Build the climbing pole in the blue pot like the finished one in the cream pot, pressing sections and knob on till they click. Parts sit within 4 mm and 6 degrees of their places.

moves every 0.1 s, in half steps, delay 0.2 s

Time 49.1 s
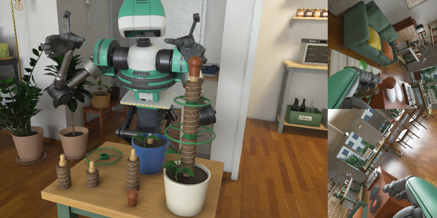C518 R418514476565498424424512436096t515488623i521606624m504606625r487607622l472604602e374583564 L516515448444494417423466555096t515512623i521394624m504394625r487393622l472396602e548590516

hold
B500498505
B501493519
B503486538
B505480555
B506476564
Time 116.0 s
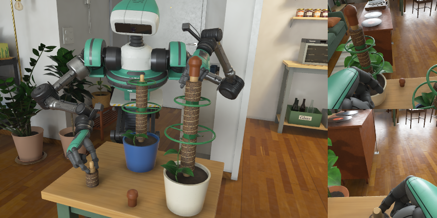C518 R444614441553577464444500417011t516527625i516562626m507544574r490540566l479539560e368580536 L519546474452587500500499600042t515493625i515414626m507457574r490460566l479461560e583563546

R500502502i502487496m500500497
Rt500514496i502487496m500500497r500500497l501501497
Rt499508498i501491498m500500497
Rt499510498i501489497m500500497r500500497
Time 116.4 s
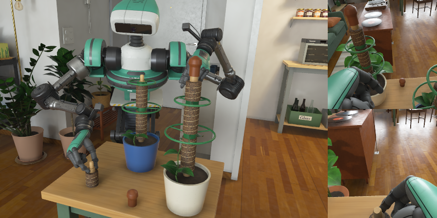C518 R444614441553577464444500417008t516530624i516561625m507544571r490540563l479539557e368580536 L520546474452588500500499600042t515493625i515414626m507457574r490460566l479461560e583563546

Rt500511497i502488496m500500497r500500497l500500498
Rt500513496i502486495m500500497l500500498
R500492500t500515496i503485495m500500497r500501497l500500498
R500476500m500500497l500501498
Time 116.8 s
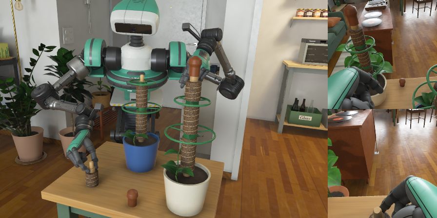C518 R444614441553576464444500417008t516530624i516561625m507544567r491540559l479540554e368580536 L519546475452588500500499600042t515493625i515414626m507457574r490460566l479461560e583563546

R502450504t500513497i502488496m500500497
R505428510500496500500t500508498i500492498m500501498r499501499
R511408513500492500500t501506498i500494498l500501499e485466485
R515394517500486500500t501507498i501493498r499502499l500501500e483458483
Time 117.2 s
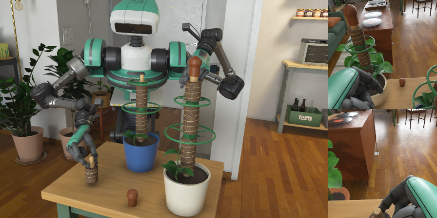C518 R444608441553577464444500417008t515530624i516561625m507544564r491541557l479541552e368579535 L519546474452588501500499600042t515493625i515414626m507457574r490460566l479461560e583563546

R517388519500480500500r500501500e485456483
R517386521500478500500t501509498i501491497r500501500e489458483
R519386521500478500500t502511498i502490497e497460478
R521386519500478500500t502512497i502488496r500501499e502460474
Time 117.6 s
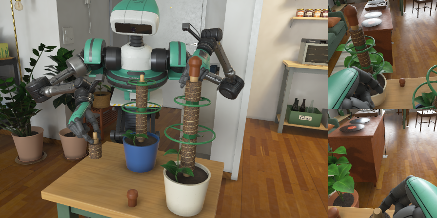C518 R447587445557577470453500411009t515529624i516561625m507545563r490542557l478542551e365572532 L519546474452587500500499600042t515493625i515414626m507457574r490460566l479461560e583563546

R525384518500478500500t502514496i502487496e508460471
R525386520500478500500t502516495i502486495l500500499e514458469
R527386520500478500500e518458467
R529390522502478500500t501515496i502485495e524458462
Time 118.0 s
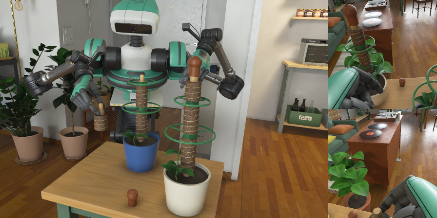C518 R452563450561577479467500405008t515530624i516561625m507545563r490543556l478542551e365563527 L519546474452588501500499600042t515493625i515414626m507457574r490460566l479461560e583563546

R533390522500478500500e530456462
R538392526500478500500e536454462
R544394529500478498500e540450463
R548400535500478500500
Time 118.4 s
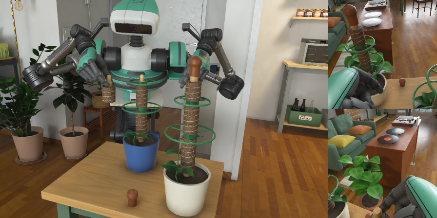C518 R458541454563577489483500402008t515530624i515561625m507545563r490543556l478542551e370555520 L519546474452588501500499600042t515493625i515414626m507457574r490460566l479461560e583563546

R557410543500478500500
R565424552500478500500
R570450556500480498500
R566482556500486498500
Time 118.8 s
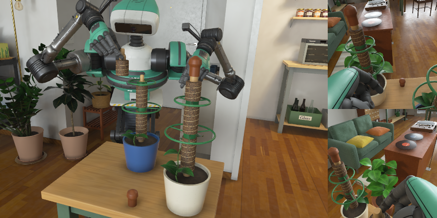C518 R469521463564577499498500400008t515530624i515561625m507545563r490543556l478542551e379544512 L519546474452588500500499600042t515493625i515414626m507457574r490460566l479461560e583563546

R551514545500492500500
R530530528500496500500t502510497i502490497m500500499
R513530513t501506498i501494498
Rm500500501r500500501l501500501
